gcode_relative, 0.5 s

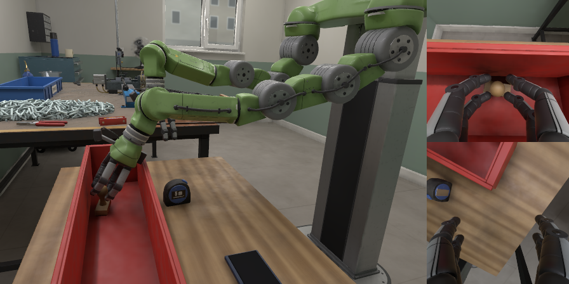R 658 -112 793, 3 12 -99, 49 -87 -9, 126, tips 18 -74 147, 18 74 147, -18 74 147, -18 -74 147. L 823 108 714, 53 0 -85, 0 -100 0, 25, tips 18 21 146, 18 -20 146, -18 -20 146, -18 20 146. Camera 786 819 1047, -32 -90 -28, -94 32 4

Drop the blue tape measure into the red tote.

T2 G91 G1 X-2.5 Y-0.3 Z12.8 A0.0 B0.0 C0.0 S42.9
T2 M100 (thumb) 0.0 7.8 0.0
T2 M100 (index) 0.0 -8.3 0.1
T2 M100 (middle) 0.0 -8.3 0.2
T2 M100 (ring) 0.0 8.2 -0.1
